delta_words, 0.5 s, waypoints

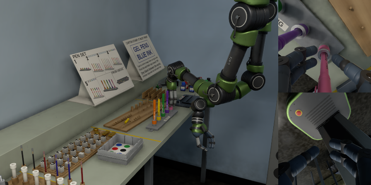R 373 810 1575, 47 87 -16, 77 -31 56, 17, tips 0 -18 145, 12 16 147, -12 16 147. L 184 630 1798, -1 100 0, -23 -1 97, 24, tips 0 21 146, 12 -21 147, -12 -20 146. Base. Camera 1545, 0 30 95, 100 0 0

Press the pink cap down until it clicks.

R right 0 tipaway 0 open 1i500500500m500500499 L right 2 down 3 near 2 tipaway 0 open 8t500508499i500493499m500492500 B500500500
